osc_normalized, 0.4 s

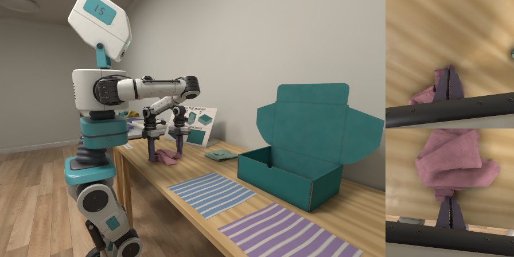R 264 -45 25, -1 0 -100, 3 -100 0, 3. L 461 -9 17, 0 0 -100, 65 -76 0, 4. Base. Camera -98 -1043 405, 52 83 -20, 84 -54 0

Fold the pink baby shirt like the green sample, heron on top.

[-0.012, -0.020, 0.103, 0.004, -0.001, 0.046, 1.00, 0.152, 0.064, 0.108, 0.000, 0.004, -0.376, 1.00, 0.000, 0.000, 0.000]
